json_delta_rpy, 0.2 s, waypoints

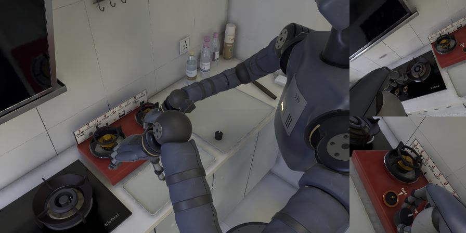R 538 -267 127, -1 0 -100, 98 -18 -1, 27, tips 15 25 124, 24 67 125, 5 67 125, -10 43 56, -22 41 51. L 494 150 435, 0 0 -100, -91 41 0, 96, tips 15 12 123, 21 -106 124, 4 -106 125, -13 -107 122, -28 -104 102. Base. Camera 357 603 1026, 8 -73 -67, -100 -8 -3

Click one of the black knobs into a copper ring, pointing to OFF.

{"right": {"position": {"x": 27.8, "y": 11.1, "z": 2.8}, "rotation": {"roll": 0.3, "pitch": -0.4, "yaw": 9.0}, "grip": 0.13, "thumb": {"thumb_x": 3.5, "thumb_y": 31.3, "thumb_z": -11.7}, "index": {"index_x": -2.4, "index_y": -16.5, "index_z": -5.0}, "middle": {"middle_x": -0.2, "middle_y": -13.8, "middle_z": -5.8}, "ring": {"ring_x": -0.1, "ring_y": 0.3, "ring_z": -0.2}, "little": {"little_x": 0.4, "little_y": 0.0, "little_z": 0.0}}, "left": {"position": {"x": 0.2, "y": 0.1, "z": -0.1}}}
